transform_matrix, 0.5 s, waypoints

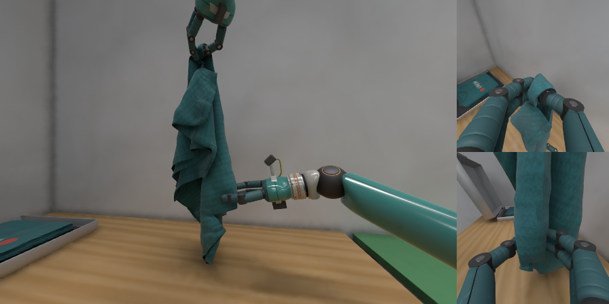R 603 -108 208, 44 88 -19, 90 -45 0, 34, tips 0 -26 145, 12 25 147, -12 25 147. L 646 -32 592, 85 30 -42, 34 -94 0, 0, tips 0 9 145, 12 -5 148, -12 -7 148. Base. Head -12 0. Camera 196 -19 318, 98 -21 0, -21 -98 0
right matrix: 0.083 0.895 0.438 0.603 0.172 -0.446 0.879 -0.108 0.982 0.002 -0.191 0.208; gripper: 0.034; thumb: 0.000 -0.026 0.145; index: 0.012 0.025 0.147; middle: -0.012 0.025 0.147
left matrix: 0.396 0.337 0.854 0.646 0.145 -0.942 0.304 -0.032 0.907 0.004 -0.422 0.592; gripper: 0.000; thumb: 0.000 0.009 0.145; index: 0.012 -0.005 0.148; middle: -0.012 -0.007 0.148
base: 0.000 0.000 0.000
head: -0.208 -0.001

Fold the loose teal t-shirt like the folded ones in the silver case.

right matrix: 0.083 0.895 0.438 0.602 0.172 -0.446 0.879 -0.108 0.982 0.002 -0.191 0.208; gripper: 0.015; thumb: 0.000 -0.016 0.145; index: 0.012 0.016 0.147; middle: -0.012 0.014 0.147
left matrix: 0.395 0.337 0.855 0.646 0.145 -0.942 0.304 -0.032 0.907 0.004 -0.421 0.592; thumb: 0.000 -0.021 0.126; index: 0.012 0.023 0.132; middle: -0.012 0.020 0.133
head: -0.208 0.000
